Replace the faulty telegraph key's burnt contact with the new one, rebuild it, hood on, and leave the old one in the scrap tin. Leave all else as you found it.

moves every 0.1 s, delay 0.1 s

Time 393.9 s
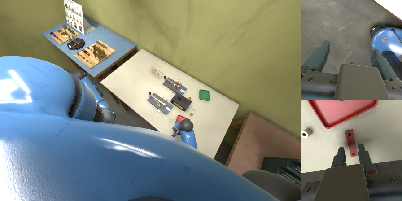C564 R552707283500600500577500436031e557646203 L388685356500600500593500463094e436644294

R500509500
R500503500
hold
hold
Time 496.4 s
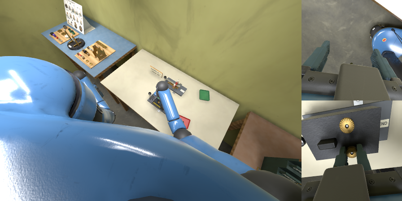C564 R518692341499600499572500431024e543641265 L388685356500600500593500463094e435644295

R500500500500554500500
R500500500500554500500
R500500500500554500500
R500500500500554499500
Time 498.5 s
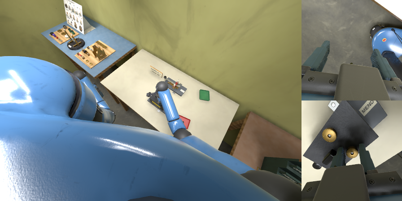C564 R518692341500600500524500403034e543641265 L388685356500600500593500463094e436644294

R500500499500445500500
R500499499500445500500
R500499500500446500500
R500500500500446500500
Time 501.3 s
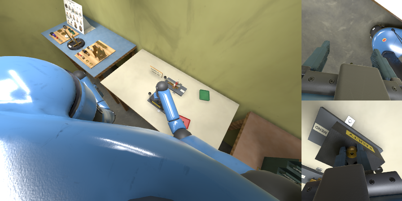C564 R518692341500600500400500490024e543641265 L388685356500600500593500463094e436644294

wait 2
R500500500500522500500
R500500500500543500500
R500500500500549500500
R500500500500549500500
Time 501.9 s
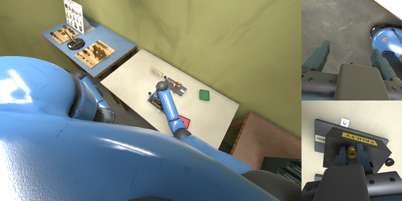C564 R518692341500600500405500532024e543641265 L388685356500600500593500463094e435644294

R500500500500549500500
R500500500500549500500
R500500500500550500500
R500500500500550500500
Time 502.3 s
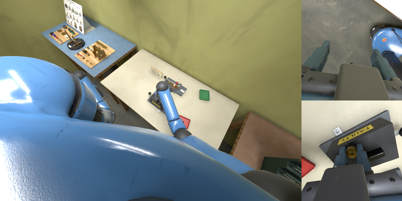C564 R518692341500600500453500588024e543641265 L388685356500600500593500463094e435644294

R500500500500549500500
R500500500500549500500
R500500500500550500500
R500500500500550500500
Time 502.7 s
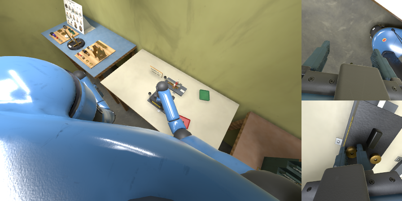C564 R518692341500600500527500596024e543641265 L388685356500600500593500463094e436644294

R500500500500549500500
R500500500500549500500
R500500500500550500500
R500500500500550500500
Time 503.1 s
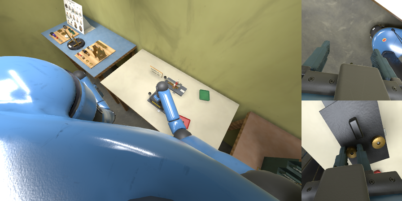C564 R518692341500600500586500551024e543641265 L388685356500600500593500463094e436644294

R500500500500550500500
R500500500500549500500
R500500500499549500500
R500500500499546500500
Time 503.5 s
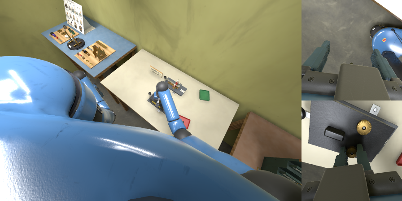C564 R518692340500600500597500477024e543641265 L388685356500600500593500463094e436644294

R500500500500529500500
R500500500500511500500
hold
hold
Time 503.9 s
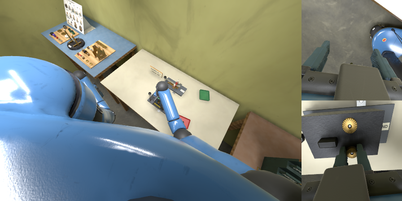C564 R518692340500600499584500445024e543641265 L388685356500600500593500463094e436644294

R500500500500501500511
hold
hold
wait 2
R500500500
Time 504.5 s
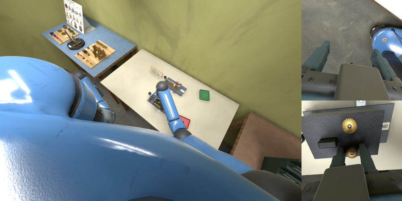C564 R518692341500600499583500444035e543641265 L388685356500600500593500463094e436644294

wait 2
R500487500
R501475498501500500540
R504469489503500501540
R507470477506499502540
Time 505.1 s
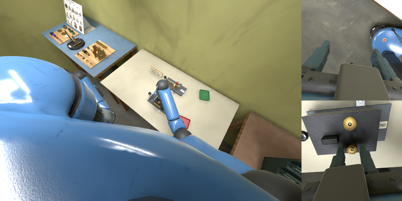C564 R518686340500600500583500444035e543641265 L388685356500600500593500463094e436644294

R511477466506500502540
R513486459505500502540
R512494462503500501531
R510498470502500500500
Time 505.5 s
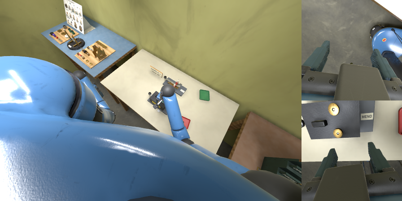C564 R523676327496600509583508445075e548647251 L388685356500600500593500463094e436644294

R506500482
R503501491500500500500
hold
hold
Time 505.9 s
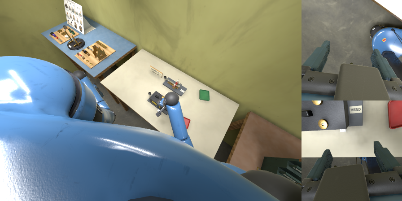C564 R526676318496599511583509445094e551649241 L388685356500600500593500463094e435644294

hold
hold
hold
hold
